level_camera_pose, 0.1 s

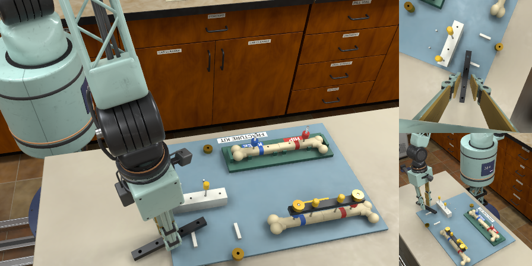R -62 733 422, 11 99 2, 44 -3 -90, 32. Base. Camera 775, 1 71 70, 100 -1 0
R484683356511599502544497410032 B500500500

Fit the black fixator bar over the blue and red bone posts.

R485685356512599502543497410032
